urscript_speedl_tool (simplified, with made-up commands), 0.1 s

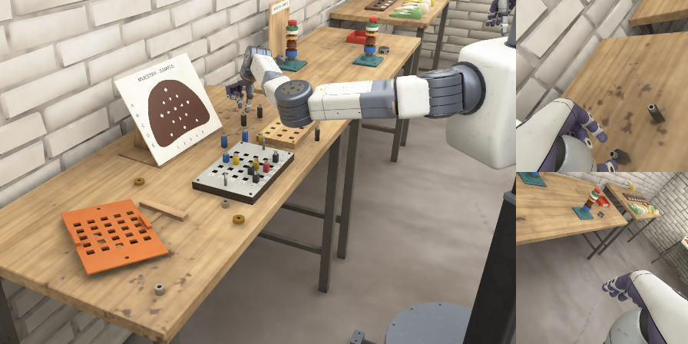R 772 398 1666, 0 100 0, 2 0 100, 96, tips 15 -12 123, 21 106 124, 4 106 125, -13 107 122, -28 104 102. L -47 655 1612, 0 100 0, 57 0 -82, 14, tips 15 -27 124, 15 -67 126, 6 -44 74, -10 -40 66, -21 -39 60. Base. Camera 726, 0 49 87, 100 0 0

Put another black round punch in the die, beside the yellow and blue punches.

right: speedl(in_tool([0.000, 0.000, 0.000, 0.00, 0.00, 0.00]), a=5)
right: rq_move(0)
right: set_thumb([0.000, 0.000, 0.000])
right: set_index([0.000, 0.000, 0.000])
right: set_middle([0.000, 0.000, 0.000])
right: set_ring([0.000, 0.000, 0.000])
right: set_little([0.000, 0.000, 0.000])
left: speedl(in_tool([0.000, 0.000, 0.040, 0.00, 0.00, 0.00]), a=5)
left: rq_move(220)
left: set_thumb([0.000, 0.000, 0.000])
left: set_index([0.000, 0.000, 0.000])
left: set_middle([0.000, 0.000, 0.000])
left: set_ring([0.000, 0.000, 0.000])
left: set_little([0.000, 0.000, 0.000])
set_base([0.000, 0.000, 0.00])
